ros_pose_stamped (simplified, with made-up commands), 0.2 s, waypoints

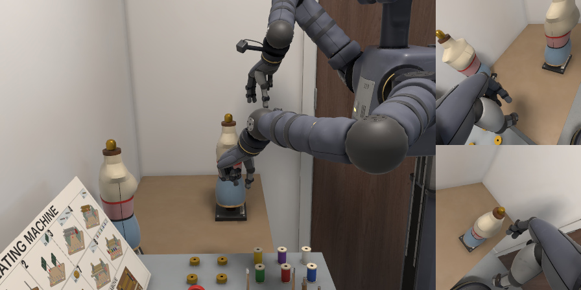R 400 -93 435, 0 0 -100, 35 -94 0, 80, tips 15 -1 124, 24 94 125, 7 94 125, -10 40 66, -22 39 59. L 460 121 262, -15 -21 -97, -82 57 0, 10, tips 14 -29 124, 15 -65 126, 6 -44 74, -10 -40 66, -21 -39 60. Base. Camera 488 1152 680, 3 -96 -29, -100 -2 -3
right_pose: {position: {x: 0.3997, y: -0.0934, z: 0.4354}, orientation: {x: -0.984, y: -0.179, z: 0.001, w: 0.000}}
right_gripper: {position: 0.0799}
right_thumb: {thumb_x: 0.0147, thumb_y: -0.0007, thumb_z: 0.1242}
right_index: {index_x: 0.0240, index_y: 0.0941, index_z: 0.1253}
right_middle: {middle_x: 0.0066, middle_y: 0.0944, middle_z: 0.1250}
right_ring: {ring_x: -0.0100, ring_y: 0.0399, ring_z: 0.0660}
right_little: {little_x: -0.0217, little_y: 0.0392, little_z: 0.0593}
left_pose: {position: {x: 0.4601, y: 0.1210, z: 0.2622}, orientation: {x: 0.458, y: -0.879, z: 0.058, w: 0.116}}
left_gripper: {position: 0.0105}
left_thumb: {thumb_x: 0.0144, thumb_y: -0.0291, thumb_z: 0.1244}
left_index: {index_x: 0.0149, index_y: -0.0655, index_z: 0.1258}
left_middle: {middle_x: 0.0065, middle_y: -0.0437, middle_z: 0.0738}
left_ring: {ring_x: -0.0099, ring_y: -0.0404, ring_z: 0.0660}
left_little: {little_x: -0.0211, little_y: -0.0393, little_z: 0.0598}
base: {forward: 0.0000, left: 0.0000, turn_left: 0.000}

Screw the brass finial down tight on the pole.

finished: true
